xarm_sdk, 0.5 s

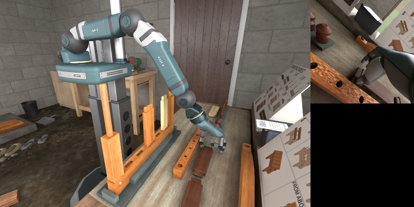R -10 669 804, -5 0 -100, -2 100 0, 38, tips 15 9 125, 15 82 125, 6 43 74. Base. Camera 558 733 1199, -81 -47 -34, -50 87 -2
arm.set_servo_cartesian([-9.7, 668.7, 804.2, 179.9, -2.7, -179.1])
arm.set_gripper_position(338)
arm.move_thumb(15.2, 9.3, 124.5)
arm.move_index(15.5, 81.6, 125.2)
arm.move_middle(6.4, 43.5, 74.4)
base.move(0.0, 0.0, 0.0)

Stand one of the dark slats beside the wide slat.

arm.set_servo_cartesian([-9.7, 668.7, 804.2, 179.9, -2.6, -179.1])
arm.set_gripper_position(246)
arm.move_thumb(15.0, 15.2, 124.5)
arm.move_index(15.5, 73.3, 125.2)
arm.move_middle(6.4, 43.5, 74.0)
